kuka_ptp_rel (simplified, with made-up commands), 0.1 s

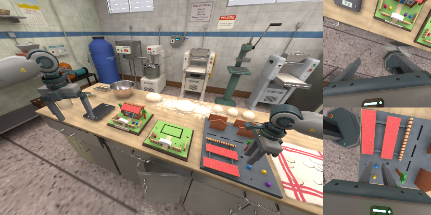R joints 104 87 -106 132 -91 87 -19, 389 -454 95, 0 1 -100, 89 -45 0, 34. L joints 105 57 -88 102 -79 102 -134, 575 364 253, 0 0 -100, 0 -100 0, 128. Torso joints 751. Base. Camera 142 -9 594, 81 -7 -58, -9 -100 0

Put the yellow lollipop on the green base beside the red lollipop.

R: PTP_REL {A1 -0.87, A2 2.25, A3 0.08, A4 -0.91, A5 -0.79, A6 -0.42, A7 -3.08}
